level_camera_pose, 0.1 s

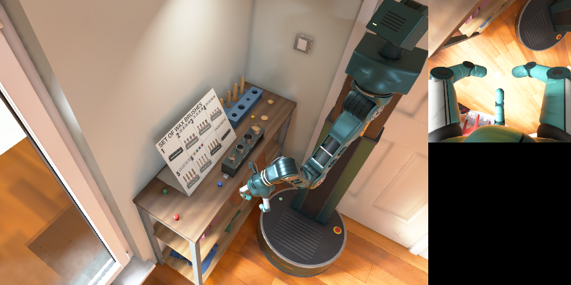R 179 1085 610, 0 100 0, 98 0 -17, 49, tips 0 -33 138, 28 16 137, -28 16 137. Base. Camera 1233, 1 77 64, 100 -1 0
R545771402500600500598500483049t500500500i500500500m500500500 B500500500

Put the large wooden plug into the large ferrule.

R544772402500600500598500483049 B485500500
